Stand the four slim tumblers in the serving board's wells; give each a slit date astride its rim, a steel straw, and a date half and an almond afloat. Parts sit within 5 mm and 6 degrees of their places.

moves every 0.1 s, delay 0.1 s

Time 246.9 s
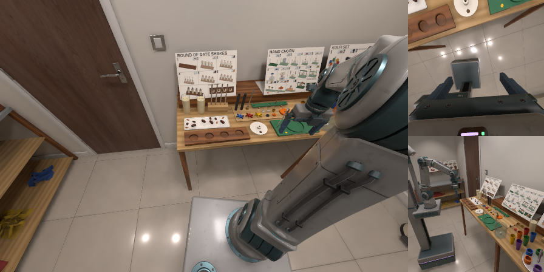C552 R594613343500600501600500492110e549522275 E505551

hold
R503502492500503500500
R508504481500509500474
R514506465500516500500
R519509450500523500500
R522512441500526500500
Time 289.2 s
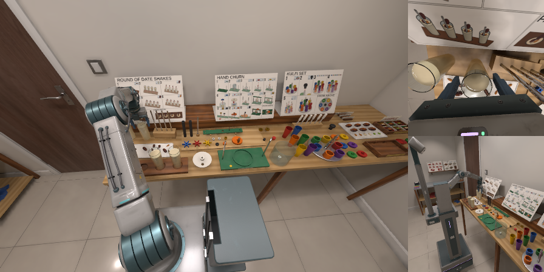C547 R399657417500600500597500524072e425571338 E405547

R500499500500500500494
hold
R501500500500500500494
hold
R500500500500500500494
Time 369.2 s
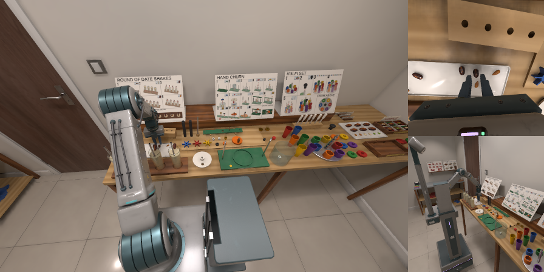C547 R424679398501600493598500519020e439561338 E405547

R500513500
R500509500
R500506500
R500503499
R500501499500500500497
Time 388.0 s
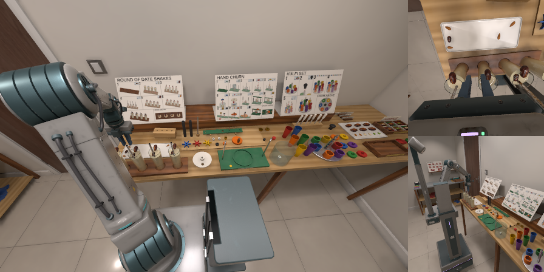C547 R399640368500600493600500506021e435536306 E405547

R467542525500508500500
R471549522501508500500
R473550522501508500500
R475548520501507500500
R477544518501506501500
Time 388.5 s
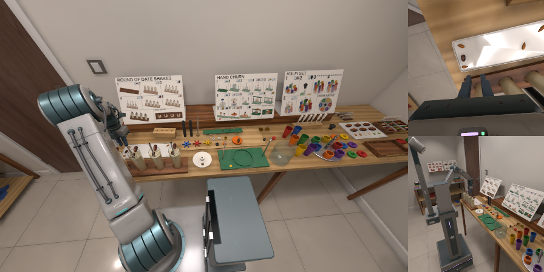C547 R382662381500600493600499491021e420555322 E405547

R483533513501505501500
R490521508
R496509504500502500500
R499503501500501500500
hold
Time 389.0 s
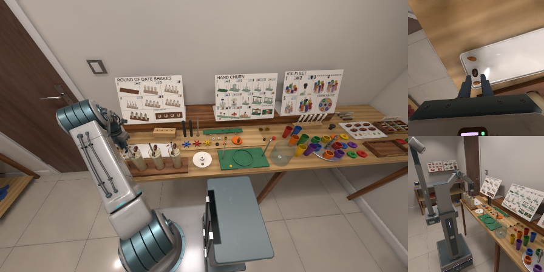C547 R374677387499600493599500484021e413569329 E405547

hold
R499507500500499500497
R499514500500499500496
R499516500
R500513499
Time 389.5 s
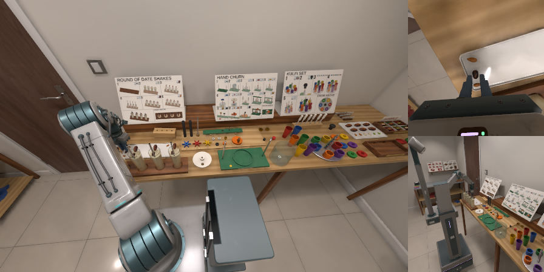C547 R374680387499600493599500484017e412571330 E405547

R500510499
R500507500
R500503500501500500503
R500501500501500500497
R500501500500500500497
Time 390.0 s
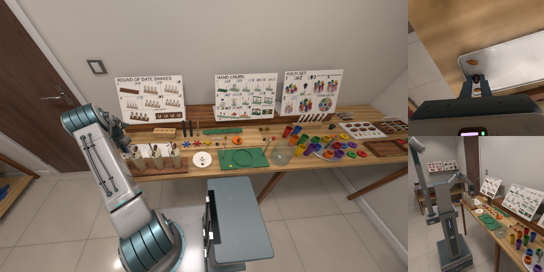C547 R374684387499600493599500484020e411573331 E405547

R500501500499500500497
hold
R500501500500500500500
hold
hold
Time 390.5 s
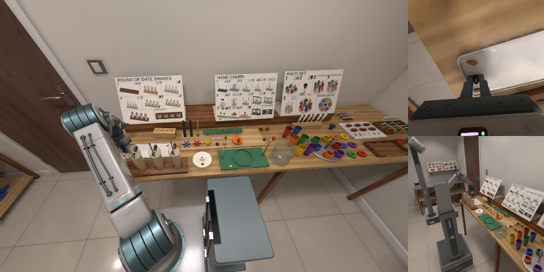C547 R374684387499600493599500484014e411573331 E405547

hold
R501488500500500500496
R501473499500499500509
R501454496500496500500
R502442492500494500500
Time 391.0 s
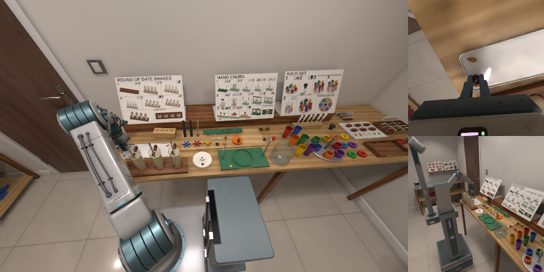C547 R374677387499600493599500485014e412570330 E405547

R503436488500492500500
R504436483499492500500
R507442472499491499500e520462472
R510452461499491499500
R514471451500492500500
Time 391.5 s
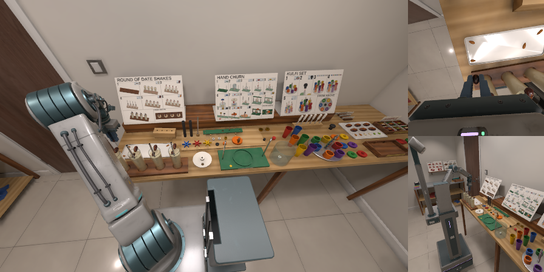C547 R377645376500600494600500501014e420550317 E405547

R514491447500493500500
R511504458499494499500
R507508474499496499500
R504507489499498500500
hold
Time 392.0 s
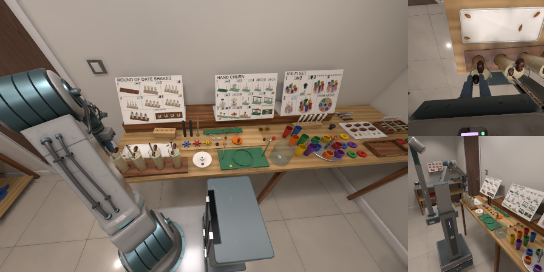C547 R382642357501600493599500511014e428537302 E405547

hold
R499500500
hold
hold
R500502499
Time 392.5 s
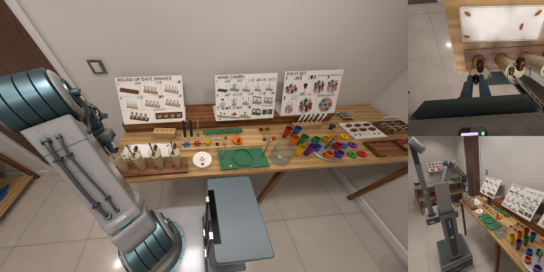C547 R382643356501600493599500511014e428537302 E405547

R500505497
R500507496
R500506497
R501504499
R501503500
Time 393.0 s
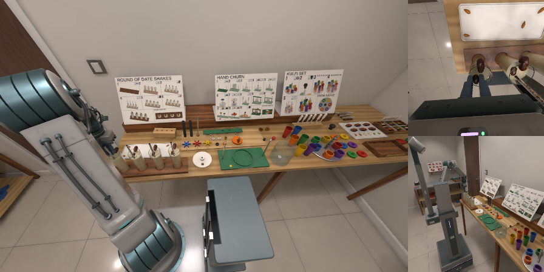C547 R382645355501600493599500511014e428537302 E405547

hold
R500500500500500500510
R499500500500500500504
R499500500500500500497
R500500500
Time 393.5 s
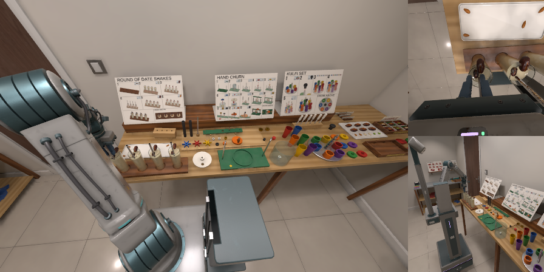C547 R382646355501600493599500511020e428537303 E405547

hold
R501500500500500500497
R500500500
hold
hold
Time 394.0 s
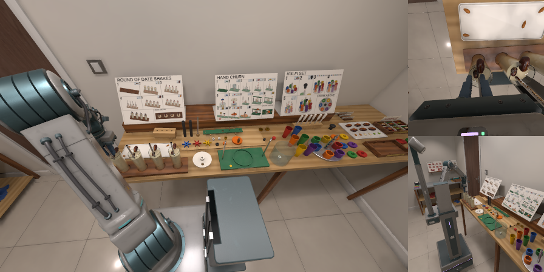C547 R383646355501600493599500511018e428537303 E405547

hold
hold
R500494504
R499487510500499500500
R498486522500494500500
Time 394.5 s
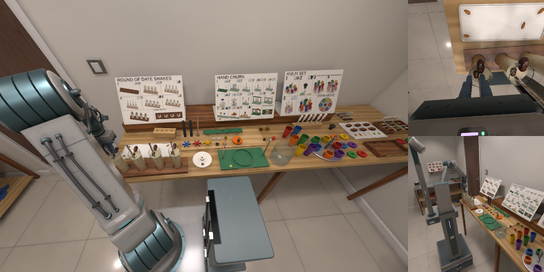C547 R382644356501600493599500511018e428537303 E405547

R497490535499487500500
R495502545498479499500
R493515550498473499500
R492529546498471499500
R493539541498471499500
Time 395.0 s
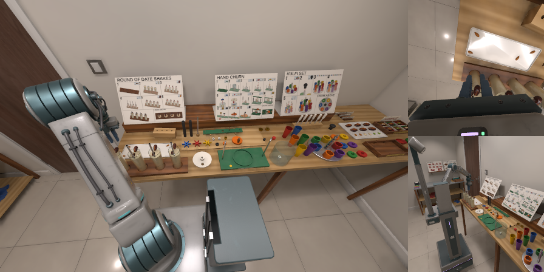C547 R380645377505600491590500544018e424546315 E405547

R493546534498470499500
R492549529498470499500
R493548525499472498500
R493544520499475498500
R494534513500482499500
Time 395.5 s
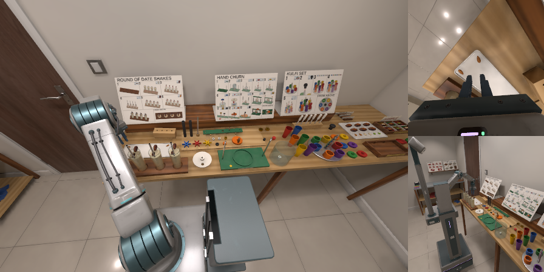C547 R376669393513599492555500583018e417570333 E405547

R497522508500488500500
R499509504
R499503501
R500500500
hold
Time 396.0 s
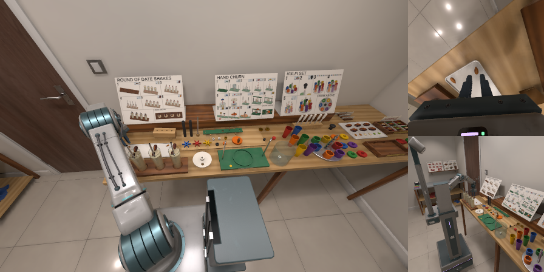C547 R375677396514599493542500591018e414580337 E405547

R500501500500500500497
R499507500500498500497
R499513500500497500500
R500514500
R500513500
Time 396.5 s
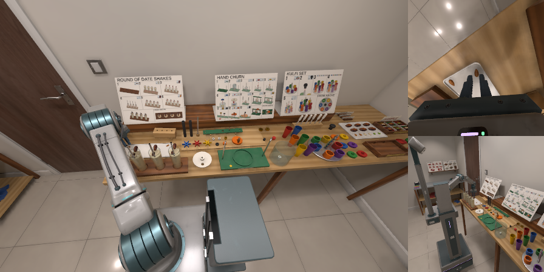C547 R375681396514599493540500592015e414582338 E405547

R500509500
R500506500
R500503500
R500501500500500500497
R500501500500500500496
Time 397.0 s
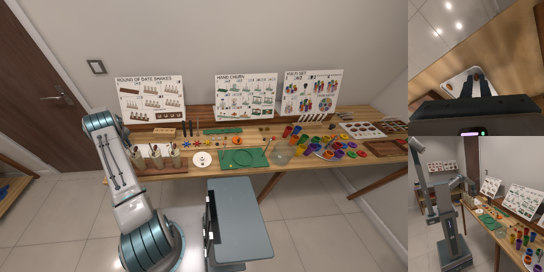C547 R375684397514599494540500592015e413584339 E405547

hold
R500501500500500500497
hold
R500501500500500500497
hold
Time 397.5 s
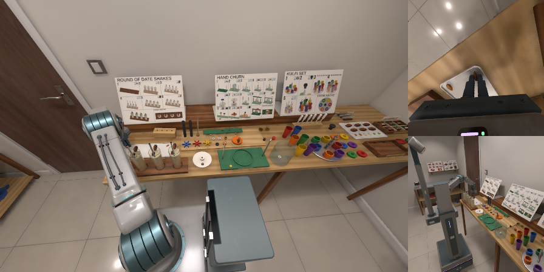C547 R375684397514599494540500592007e413584339 E405547

hold
R500501500500500500508
hold
hold
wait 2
R500496499e504497501
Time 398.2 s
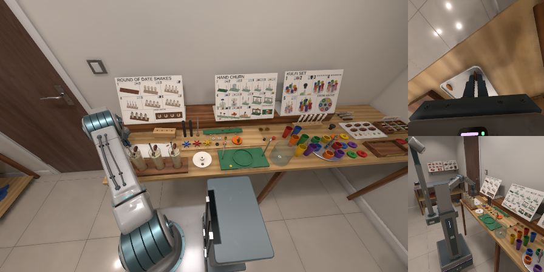C547 R375684397514599494540500592007e413584339 E405547

R501493498500502501500
R505493497498510504500
R507497494495519508500
R509499493493526511500
R511500491492529513500
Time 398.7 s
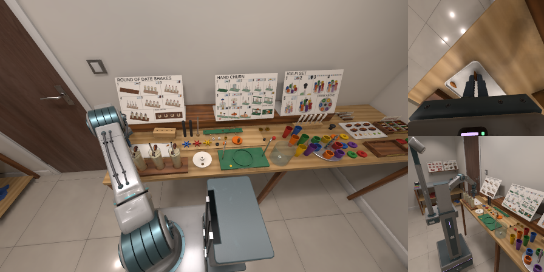C547 R377682395505599487556508582007e418581340 E405547

R510499492493526512500
R507500494494521509500
R503503496496512505500
R502505498
R501504499500501500500
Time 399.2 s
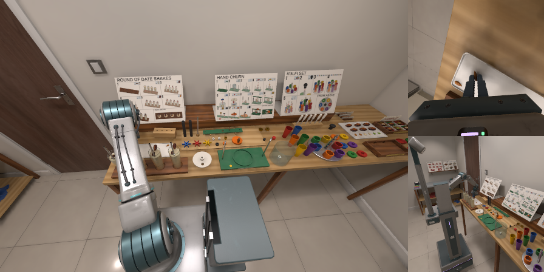C547 R380683392483596479579526556007e430575343 E405547

R501502500500501500510
R500500500500500500509
hold
hold
R500501500
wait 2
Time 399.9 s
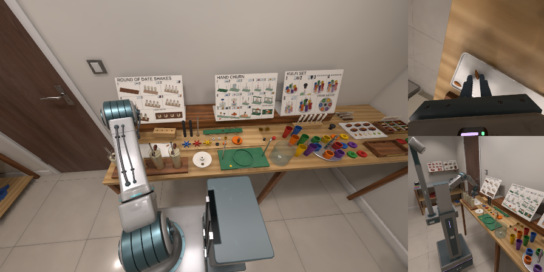C547 R381683392483596480579526555015e430576344 E405547

R501495501500500500503
R501490501501500499500
R501488502505500493500
R500489503509500487500
R498491503510500485500
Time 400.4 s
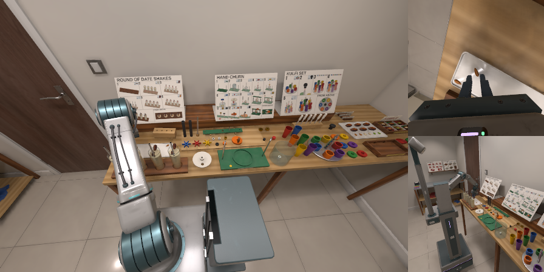C547 R381679392489598484581518556018e428573341 E405547

R499493502509500487500
R500495502
R500498501502500497500
R502500501
hold
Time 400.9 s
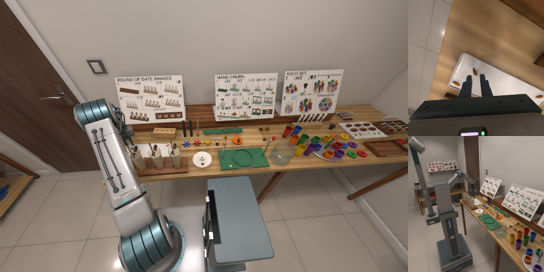C547 R381677393504600495582500557018e419571335 E405547

R500500499499501500500
R500500500497506499500
R501500499494512497514
R501500499491520495500
R501501498487526494500
